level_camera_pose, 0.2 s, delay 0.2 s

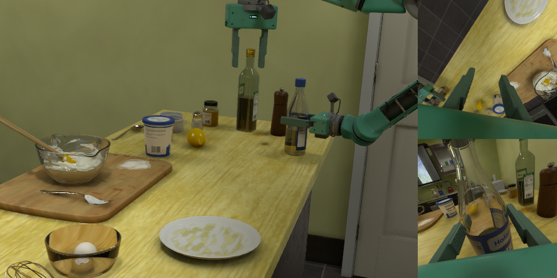R 265 383 1767, -87 0 49, 49 0 87, 78. L 98 173 1342, 0 100 0, -99 0 -14, 50. Base. Camera 1404, 1 25 97, 100 -4 0
R566596692413500549549500587078 L524543585500600500401500486050 B500500500

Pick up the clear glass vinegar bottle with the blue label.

R566596692413500549549500587039
